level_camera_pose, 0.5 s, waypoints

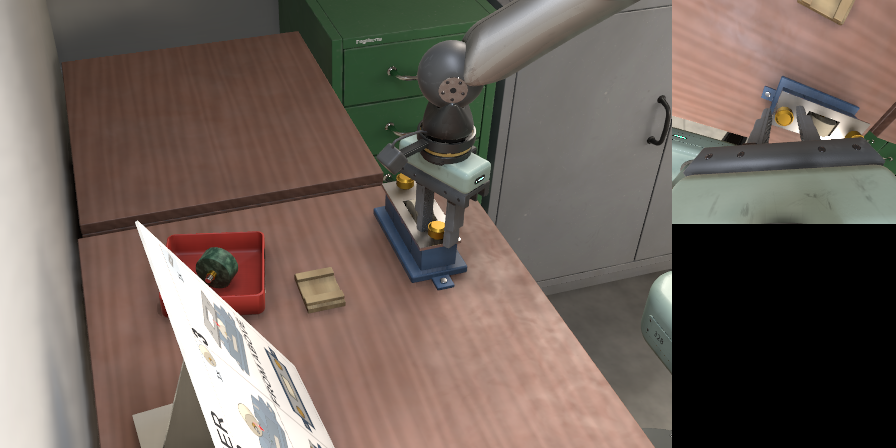R 131 705 895, 0 100 0, -68 0 73, 35. Camera 774, 0 61 79, 100 0 0
R533676474500600500432500573035

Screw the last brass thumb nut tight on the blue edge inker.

R533676474500600500402500479035
